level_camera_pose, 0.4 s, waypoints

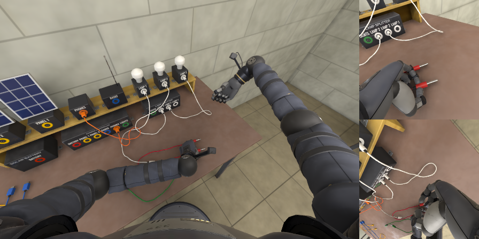R 156 468 488, -84 25 -48, 9 94 33, 7, tips 17 31 106, 18 63 108, 7 44 74, -10 40 66, -21 39 60. L 86 659 296, 40 91 13, 31 0 -95, 1, tips 18 -35 105, 20 -57 107, 7 -45 62, -10 -43 56, -22 -42 51. Base. Head 0 53. Camera 654, 0 80 61, 100 0 0
R539617372416525452509594533007t500500500i500500500m500500500r500500500l500500500 L521665324540591513531500405001t500500500i500500500m500500500r500500500l500500500 B500500500 E500500

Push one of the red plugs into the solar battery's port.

R539617372415525453510594533007m500500499 L519658324540591514531501405000t500493496i500508496l501501500
